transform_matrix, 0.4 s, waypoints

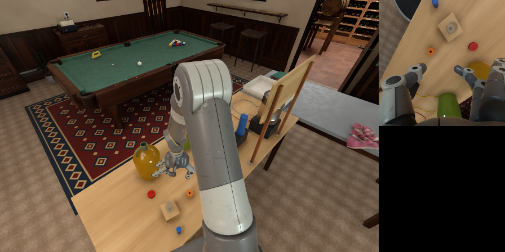R 509 -20 231, -1 0 -100, 54 84 0, 66, tips 0 -49 176, 30 120 161, 0 40 178, -30 120 161. Base. Camera 17 125 1027, 68 -29 -67, -39 -92 0
matrix: -0.844 0.536 -0.008 0.509 0.536 0.844 0.005 -0.020 0.009 0.000 -1.000 0.231; gripper: 0.066; thumb: 0.000 -0.049 0.176; index: 0.030 0.120 0.161; middle: 0.000 0.040 0.178; ring: -0.030 0.120 0.161
base: 0.000 0.000 0.000

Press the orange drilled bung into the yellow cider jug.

matrix: -0.766 0.643 0.002 0.486 0.643 0.766 -0.003 -0.076 -0.003 -0.001 -1.000 0.084; thumb: 0.000 -0.045 0.176; index: 0.030 0.125 0.157; middle: 0.000 0.044 0.178; ring: -0.030 0.125 0.157
